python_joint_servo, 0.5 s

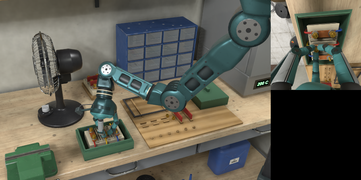R joints -11 27 78 42 -109 92, 492 156 76, 0 0 -100, 39 -92 0, 12, tips 0 -12 153, 12 7 152, -15 9 153. Torso joints 824. Base. Camera -111 836 833, 48 -70 -53, -82 -57 2
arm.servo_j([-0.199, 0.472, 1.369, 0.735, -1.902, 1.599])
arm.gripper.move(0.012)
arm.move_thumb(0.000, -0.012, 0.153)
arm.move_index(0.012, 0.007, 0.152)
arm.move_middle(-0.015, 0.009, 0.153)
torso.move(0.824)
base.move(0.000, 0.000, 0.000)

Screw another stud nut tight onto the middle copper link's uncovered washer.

arm.servo_j([-0.248, 0.287, 1.669, 0.457, -1.425, 2.452])
arm.gripper.move(0.000)
arm.move_thumb(0.000, -0.005, 0.149)
arm.move_index(0.004, 0.003, 0.148)
arm.move_middle(-0.005, 0.004, 0.148)
